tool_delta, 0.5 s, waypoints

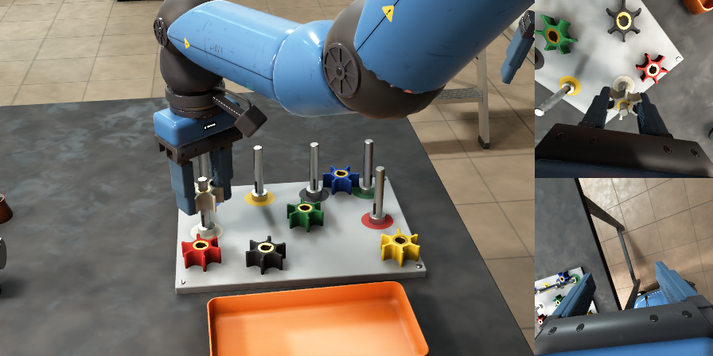R 355 400 902, -18 94 29, 98 20 -5, 94. L -93 502 795, 0 100 0, -78 0 -62, 44. Camera 571, -1 52 86, 100 3 0

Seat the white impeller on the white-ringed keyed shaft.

R500500500 L500500512500500500490
